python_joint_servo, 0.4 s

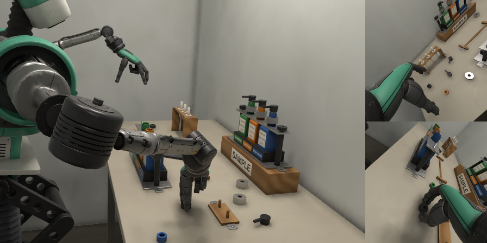R joints 47 85 -59 112 108 -45 -51, 418 -294 821, 0 -1 -100, 46 89 -1, 30, tips 15 24 124, 24 70 125, 6 70 125, -10 40 66, -22 38 59. L joints 68 80 -42 101 92 -72 -6, 515 377 1037, -1 0 -100, -91 42 1, 96, tips 15 12 123, 24 -106 124, 6 -107 125, -10 -40 66, -22 -39 59. Torso joints 230. Base. Camera -45 -1045 1293, 48 83 -27, 87 -49 6
right.servo_j([0.824, 1.491, -1.034, 1.958, 1.876, -0.793, -0.886])
right.gripper.move(0.030)
right.move_thumb(0.015, 0.024, 0.124)
right.move_index(0.024, 0.070, 0.125)
right.move_middle(0.006, 0.070, 0.125)
right.move_ring(-0.010, 0.040, 0.066)
right.move_little(-0.022, 0.038, 0.059)
left.servo_j([1.188, 1.393, -0.740, 1.761, 1.606, -1.258, -0.108])
left.gripper.move(0.096)
left.move_thumb(0.015, 0.012, 0.123)
left.move_index(0.024, -0.106, 0.124)
left.move_middle(0.006, -0.107, 0.125)
left.move_ring(-0.010, -0.040, 0.066)
left.move_little(-0.022, -0.039, 0.059)
torso.move(0.230)
base.move(0.000, 0.000, 0.000)

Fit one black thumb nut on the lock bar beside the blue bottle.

right.servo_j([0.818, 1.486, -1.038, 1.953, 1.872, -0.784, -0.891])
right.gripper.move(0.021)
right.move_thumb(0.015, 0.029, 0.124)
right.move_index(0.024, 0.066, 0.125)
right.move_middle(0.006, 0.065, 0.125)
right.move_ring(-0.010, 0.040, 0.067)
right.move_little(-0.021, 0.039, 0.059)
left.move_thumb(0.015, 0.011, 0.123)
left.move_index(0.023, -0.106, 0.124)
left.move_middle(0.006, -0.106, 0.126)
left.move_little(-0.021, -0.040, 0.059)
